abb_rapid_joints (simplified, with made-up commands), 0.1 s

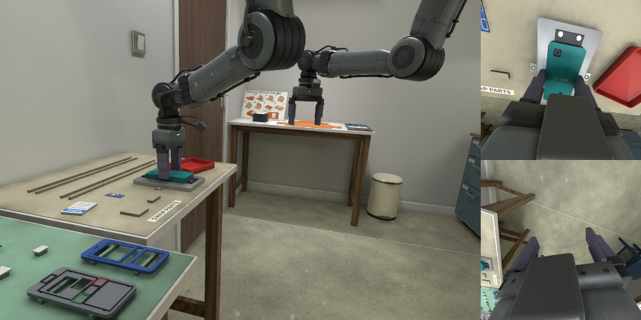R joints 8 -4 -13 89 -14 -98 27, 461 -120 165, 0 0 -100, 0 -100 0, 94. L joints -8 -12 24 90 30 -76 4, 313 361 35, 0 0 -100, 86 -51 0, 58. Torso joints 648. Base. Camera -488 376 268, 94 -26 -24, -25 -97 4
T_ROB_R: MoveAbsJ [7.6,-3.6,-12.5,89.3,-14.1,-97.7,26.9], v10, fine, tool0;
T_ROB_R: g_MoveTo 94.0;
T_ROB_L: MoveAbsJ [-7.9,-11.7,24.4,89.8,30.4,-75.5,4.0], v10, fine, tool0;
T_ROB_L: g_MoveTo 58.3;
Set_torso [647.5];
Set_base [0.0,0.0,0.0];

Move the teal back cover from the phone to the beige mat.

T_ROB_R: MoveAbsJ [7.7,-3.6,-12.5,89.2,-14.1,-97.7,26.8], v10, fine, tool0;
T_ROB_L: MoveAbsJ [-7.8,-11.5,24.1,89.9,30.6,-75.8,4.1], v20, fine, tool0;
T_ROB_L: g_MoveTo 48.6;
Set_base [0.0,0.1,0.0];
